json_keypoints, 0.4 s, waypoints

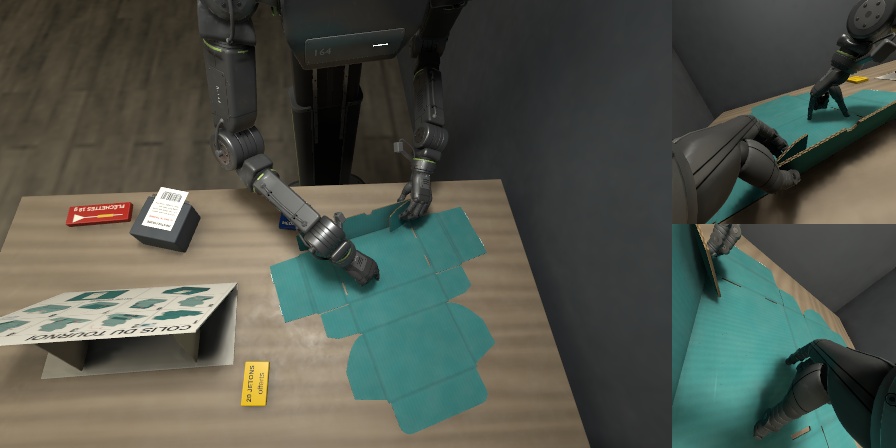R 456 -34 12, 1 -1 -100, 56 83 0, 55, tips 13 -6 105, 13 87 105, 5 36 62, -9 34 55, -18 33 50. L 325 112 53, 21 -47 -86, -97 0 -23, 20, tips 12 -23 105, 17 -55 106, 4 -56 106, -10 -56 102, -23 -58 92. Base. Camera 675 -186 829, -41 13 -90, 23 97 4
{"right": {"points": [454.9, -33.5, 131.8, 434.6, -65.4, 11.9, 476.7, -3.3, 11.7], "thumb": [13.4, -5.9, 104.7], "index": [13.3, 87.0, 104.5], "middle": [5.1, 36.4, 62.0], "ring": [-8.6, 34.2, 55.2], "little": [-18.2, 32.9, 49.9]}, "left": {"points": [299.9, 167.8, 155.8, 305.2, 111.8, 48.0, 344.0, 111.7, 57.3], "thumb": [12.3, -23.1, 104.7], "index": [17.4, -55.5, 106.2], "middle": [3.6, -55.8, 105.6], "ring": [-10.4, -56.2, 102.2], "little": [-23.2, -57.6, 91.8]}, "base": [0.0, 0.0, 0.000]}

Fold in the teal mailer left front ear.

{"right": {"points": [455.5, -33.4, 131.3, 439.8, -58.5, 11.4, 472.8, -10.0, 11.3], "thumb": [13.9, 1.2, 106.7], "index": [12.9, 86.4, 105.1], "middle": [4.8, 36.6, 61.3], "ring": [-8.6, 34.1, 55.3], "little": [-18.0, 32.9, 50.0]}, "left": {"points": [300.5, 167.9, 155.4, 304.4, 111.9, 47.2, 346.2, 111.8, 57.3], "thumb": [12.4, -21.5, 104.7], "index": [16.9, -57.5, 105.2], "middle": [3.6, -57.3, 105.5], "ring": [-10.4, -57.7, 102.2], "little": [-23.2, -59.1, 91.8]}}
